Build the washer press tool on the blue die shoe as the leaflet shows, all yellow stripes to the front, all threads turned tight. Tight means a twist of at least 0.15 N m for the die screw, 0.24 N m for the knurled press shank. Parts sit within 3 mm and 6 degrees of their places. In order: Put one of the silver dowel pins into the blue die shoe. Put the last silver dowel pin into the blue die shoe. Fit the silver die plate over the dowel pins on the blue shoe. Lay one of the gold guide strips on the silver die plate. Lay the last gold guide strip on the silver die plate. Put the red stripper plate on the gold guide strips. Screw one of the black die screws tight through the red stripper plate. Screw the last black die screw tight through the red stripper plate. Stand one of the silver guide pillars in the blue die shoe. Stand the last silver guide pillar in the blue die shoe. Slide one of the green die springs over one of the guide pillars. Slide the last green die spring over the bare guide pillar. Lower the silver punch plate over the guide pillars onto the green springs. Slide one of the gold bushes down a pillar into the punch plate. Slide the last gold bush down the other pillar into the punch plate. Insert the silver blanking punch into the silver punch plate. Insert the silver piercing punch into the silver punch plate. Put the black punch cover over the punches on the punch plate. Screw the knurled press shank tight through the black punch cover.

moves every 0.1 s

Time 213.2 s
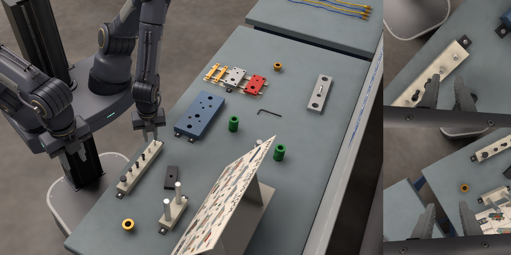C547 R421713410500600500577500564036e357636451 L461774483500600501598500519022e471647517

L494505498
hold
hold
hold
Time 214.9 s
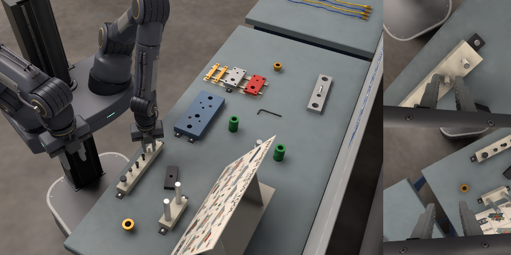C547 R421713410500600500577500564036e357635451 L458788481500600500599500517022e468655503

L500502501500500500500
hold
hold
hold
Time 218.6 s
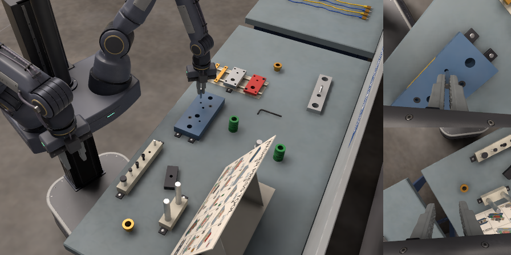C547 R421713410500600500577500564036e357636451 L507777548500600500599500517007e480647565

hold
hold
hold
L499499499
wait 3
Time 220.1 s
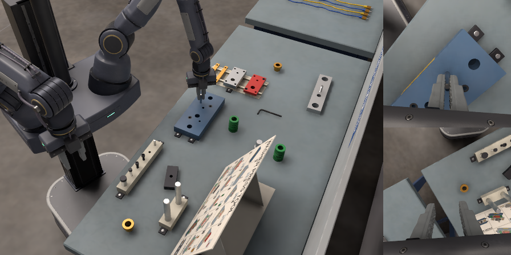C547 R421713410500600500577500564036e357635451 L507783546500600501599499517007e486651562

L498505500
hold
hold
L498506501
L498508501
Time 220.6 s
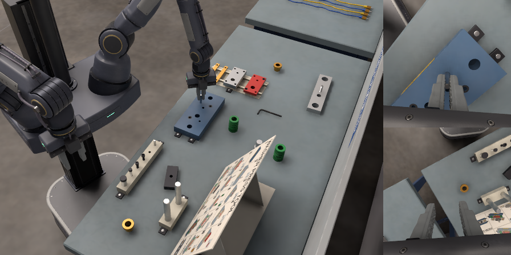C547 R421713410500600500577500564036e357636451 L507784546501600502599499517007e487651561

hold
hold
hold
L498507501
L499508501
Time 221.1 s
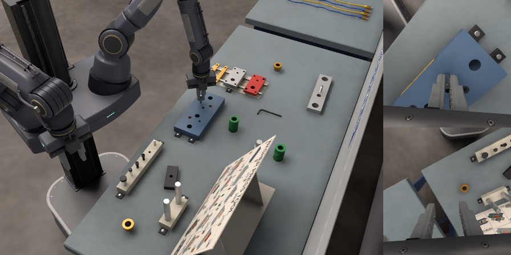C547 R421713410500600500577500564036e357636451 L507785546501600502599499517007e488652561

hold
hold
hold
L498507501
L498508501
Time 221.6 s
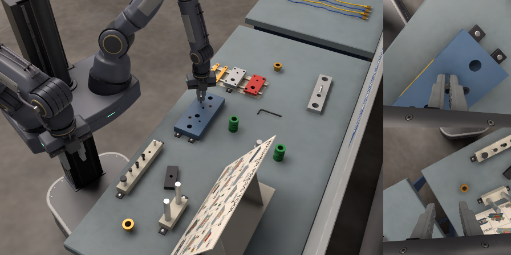C547 R421713410500600500577500564036e357636451 L507785546501600502599499517007e488652561

hold
hold
L499503501
L499500500500500501510e500501505
L499499500
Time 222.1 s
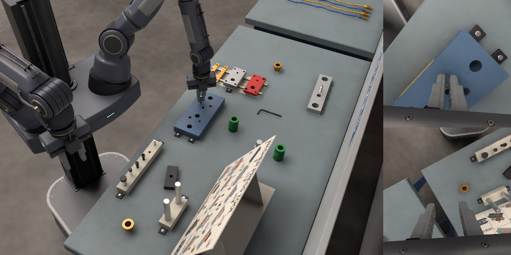C547 R421713410500600500577500564036e357636451 L507786546500600502599500517007e488653561

hold
L498499501
L498498501
L499494501
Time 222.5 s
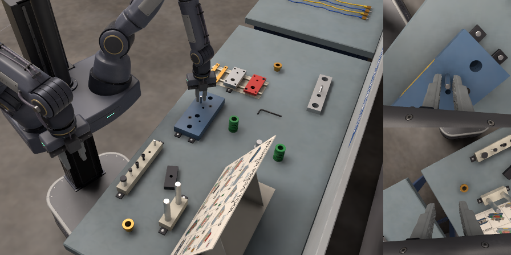C547 R421713410500600500577500564036e357636451 L507785546500600502599500517017e488653562

L499488500
L499480500
L498475499
L495477495
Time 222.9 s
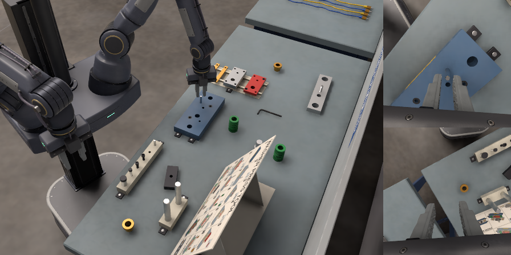C547 R421713410500600500577500564036e357636451 L507778546500600502599500517017e481647565

L489483488500500500505
L480492475
L473499465
L469502461499500500500
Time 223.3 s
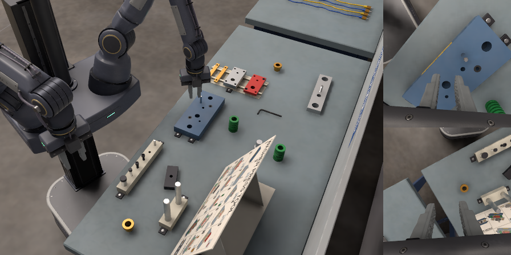C547 R421713410500600500577500564036e357636451 L499774536500600502599500517022e478644561

L468502460
L468502460
L467502460
L468502461
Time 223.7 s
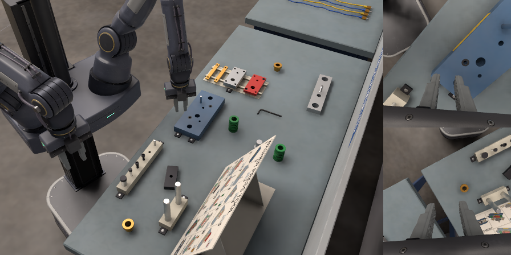C547 R421713410500600500577500564036e357636451 L486775518500600501599500517022e478644548

L467502459
L469502460499500500500
L469502460
L470502463
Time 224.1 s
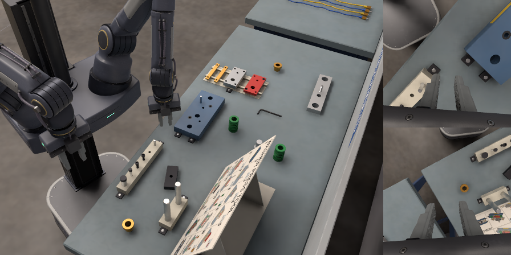C547 R421713410500600500577500564036e357636451 L472776500500600501599500517022e476645530

L474502469e494505472
L482501478e497505481
L489500487
L495500494
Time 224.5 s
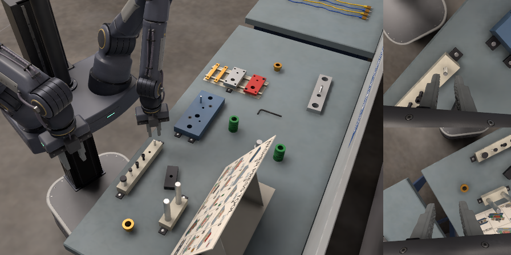C547 R421713410500600500577500564036e357636451 L463776490500600500599500517022e473646521

hold
hold
hold
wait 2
L500500502
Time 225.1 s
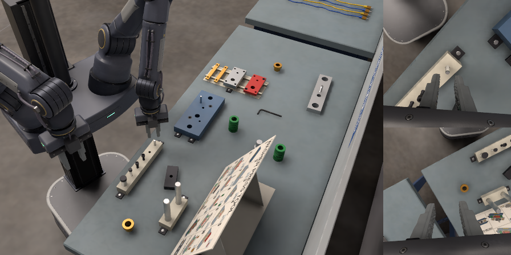C547 R421713410500600500577500564036e357636451 L463776489500600500599500517022e473647521

hold
hold
hold
L499509501
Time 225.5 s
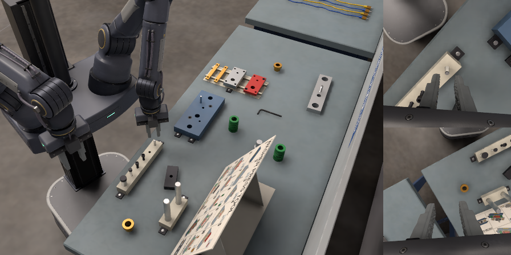C547 R421713410500600500577500564036e357636451 L463777490500600500599500517022e473647521

L499518500
L500521500
L500519501
L500515501
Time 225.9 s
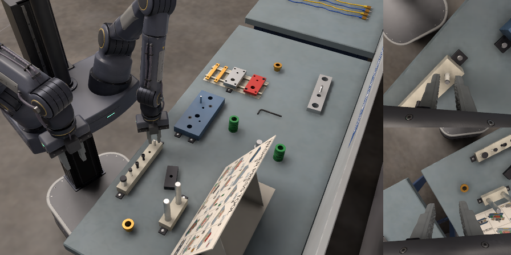C547 R421713410500600500577500564036e357636451 L463786490500600500599500517022e473652511

L500511501499500500478
L499506501
L499502501
hold
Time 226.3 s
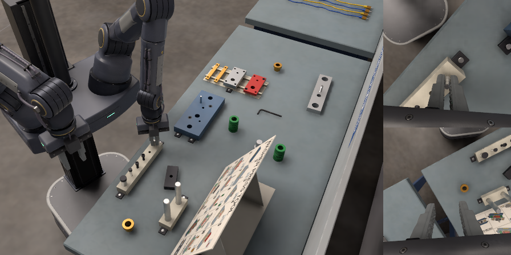C547 R421713410500600500577500564036e357636451 L463788490500600500599500517007e471654507

hold
hold
hold
L500493501
L500486501
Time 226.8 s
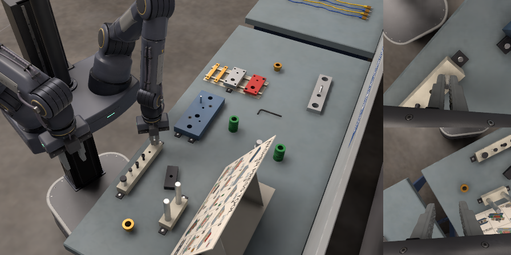C547 R421713410500600500577500564036e357636451 L463786490500600500599500517007e472653508

L499478501
L500473502
L506476506
L514483511
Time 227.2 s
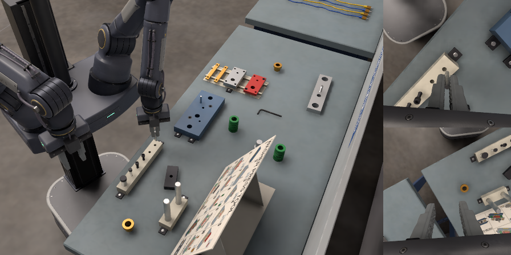C547 R420713410500600500577500564036e357636451 L465776491500600499599500517007e474647521

L526492519
L536498527
L542501531
L543502533
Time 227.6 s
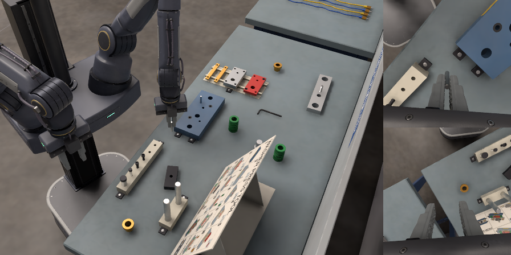C547 R421713410500600500577500564036e357636451 L481776503499600499599501517007e480646536

L543502533
L542501531500500499500
L540501530
L535501526
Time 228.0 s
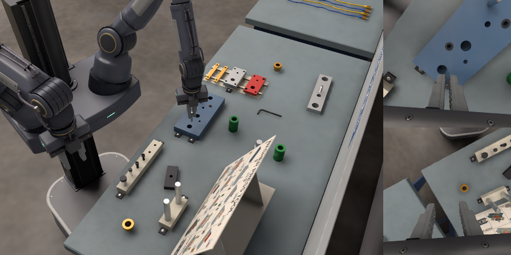C547 R421713410500600500577500564036e357636451 L499776516500600499599501517007e484648549

L525501519
L515500512
L506499505
hold
